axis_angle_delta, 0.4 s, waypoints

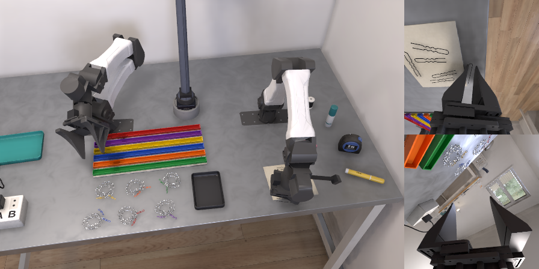R 269 -301 920, 95 3 -32, 13 87 48, 75. L 430 320 818, -3 -5 -100, 98 -22 -2, 16. Camera 1008 -23 1852, -64 5 -76, 8 100 0

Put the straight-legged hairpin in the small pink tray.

left position: 0.0 -0.1 -0.6; rotation: 0.11 0.95 -0.29 0.9
